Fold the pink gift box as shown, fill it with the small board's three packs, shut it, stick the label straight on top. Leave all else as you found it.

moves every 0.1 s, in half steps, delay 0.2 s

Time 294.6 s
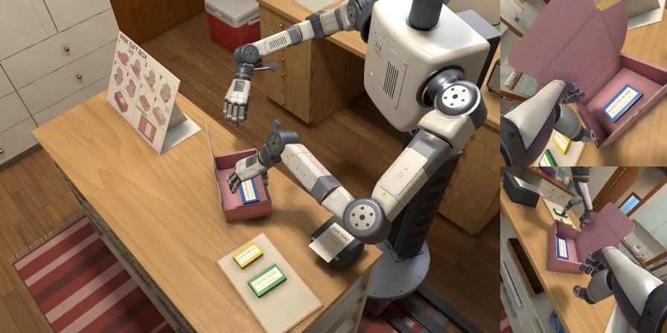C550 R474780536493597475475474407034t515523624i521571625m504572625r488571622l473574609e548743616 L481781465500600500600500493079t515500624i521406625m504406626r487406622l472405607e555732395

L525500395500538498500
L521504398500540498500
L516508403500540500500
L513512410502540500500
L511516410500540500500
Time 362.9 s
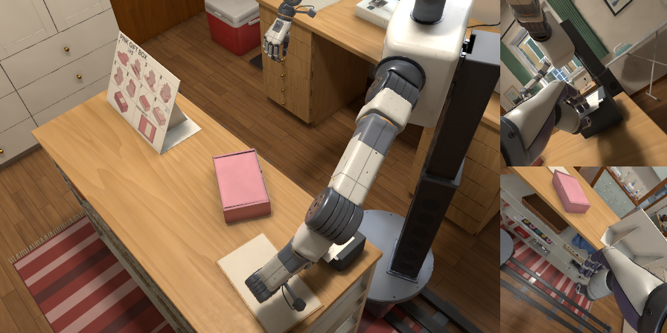C550 R511769609506600506434508425020t515529624i521564625m504564625r487565622l472567609e597693642 L530794411550574545445567451011t515469624i521442625m504442626r488446622l472440609e530706385

Lt500498500i500503500m500503499r500503499l501506500
Lt500494498i500502498m501504498
Lt501492497i500503498r500502499
hold
Lm500504499
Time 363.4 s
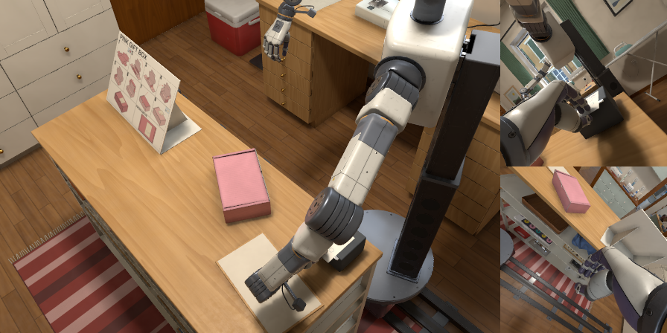C550 R511769609506600506434508425020t515529624i521564625m504564625r487565622l472567609e597693642 L530793411550574545445567451007t515467625i521447625m504444626r487449622l473448609e530706385

Lt500491497i499503499
Lt501490497m500505498
Lt500493498i500502499m500504498
hold
L503494504t501491498i500503499
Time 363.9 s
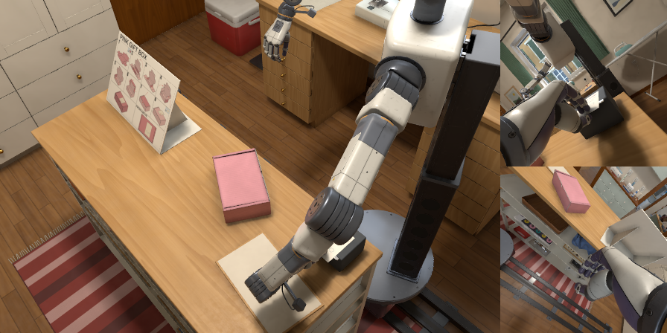C550 R511769609506600506434508425020t515529624i521564625m504564625r487565622l472567609e597693642 L530793411550574545445567451005t515466624i521447625m504444626r487449622l473448609e530706385

L507476507t501490497m500505498
L512458512
L517448515502500498500i500504499r500501499l500501500
L517442515t500495499m500502500r500502499
L514442511503498495500i499505498r500501500
